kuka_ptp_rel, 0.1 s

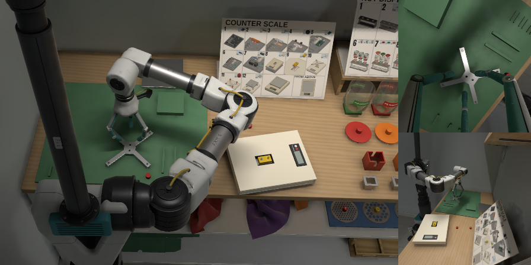R joints 89 35 -79 107 -95 98 71, 475 -59 855, 0 -1 -100, -100 2 0, 59, tips 0 -36 199, 31 18 200, -31 18 199. Torso joints 256. Base. Camera -463 -223 2161, 59 -5 -81, -2 -100 5

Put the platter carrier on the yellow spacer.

PTP_REL {A1 -0.09, A2 -0.03, A3 -0.07, A4 -0.03, A5 -0.11, A6 -0.09, A7 0.00}
GRIP(59.6)
